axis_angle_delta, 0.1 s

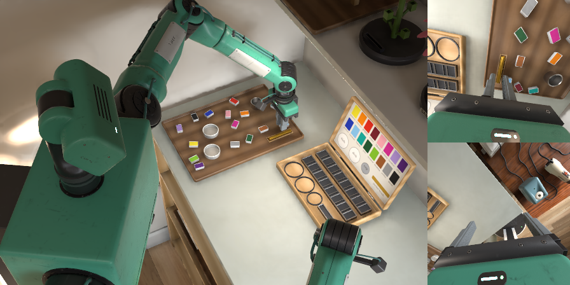R 541 51 237, 0 0 -100, 0 -100 0, 110. L 410 686 70, 0 -1 -100, -54 84 -1, 17. Camera 400 -592 1509, -11 63 -77, 99 12 -4

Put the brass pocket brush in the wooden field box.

right position: 0.0 0.0 0.0
left position: 0.0 0.4 -0.9
